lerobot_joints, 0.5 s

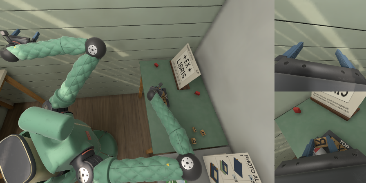R joints 120 37 -124 116 -130 45 78, 833 -74 948, 73 25 -64, 38 -92 7, 41. L joints 129 -7 53 142 121 95 -106, 240 670 1345, 67 74 -7, 73 -67 -10, 110. Torso joints 511. Base. Camera 298 -349 1947, 32 33 -89, 76 -65 4
{"right_j1.pos": 119.9, "right_j2.pos": 37.4, "right_j3.pos": -123.6, "right_j4.pos": 115.9, "right_j5.pos": -129.6, "right_j6.pos": 45.3, "right_j7.pos": 77.5, "right_grip.pos": 37, "left_j1.pos": 128.7, "left_j2.pos": -7.0, "left_j3.pos": 53.3, "left_j4.pos": 142.4, "left_j5.pos": 121.3, "left_j6.pos": 95.3, "left_j7.pos": -105.8, "left_grip.pos": 100, "t1.pos": 510.9, "forward.pos": 0.0, "left.pos": 0.0, "turn_left.pos": 0.0}

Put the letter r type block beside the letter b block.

{"right_j1.pos": 120.1, "right_j2.pos": 45.6, "right_j3.pos": -124.0, "right_j4.pos": 117.7, "right_j5.pos": -115.1, "right_j6.pos": 28.6, "right_j7.pos": 44.4, "right_grip.pos": 28, "left_j1.pos": 128.7, "left_j2.pos": -7.1, "left_j3.pos": 53.3, "left_j4.pos": 142.4, "left_j5.pos": 121.3, "left_j6.pos": 95.3, "left_j7.pos": -105.8, "left_grip.pos": 100, "t1.pos": 510.8, "forward.pos": 0.0, "left.pos": 0.0, "turn_left.pos": 0.0}
